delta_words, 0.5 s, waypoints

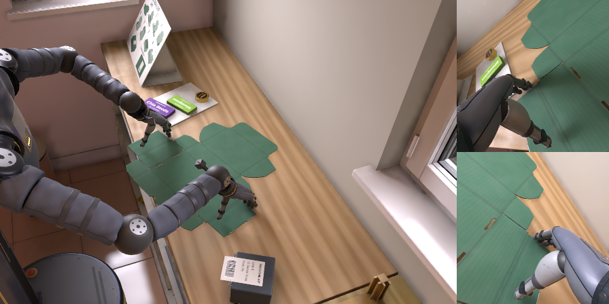R 57 1103 902, -7 99 -11, 75 13 65, 96, tips 15 -12 123, 21 106 124, 4 108 125, -13 107 122, -28 104 102. L -235 1103 1234, -12 99 -5, -74 -12 -66, 96, tips 15 12 123, 21 -106 124, 5 -109 125, -12 -107 122, -28 -104 102. Base. Camera 1945, 3 69 73, 100 -4 0

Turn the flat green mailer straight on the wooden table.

R left 66 down 2 near 40 cw 8 tipleft 1t500500500i500499500m501495501r500500500 L left 13 down 1 cw 8 tipleft 1m500505500 B500500500
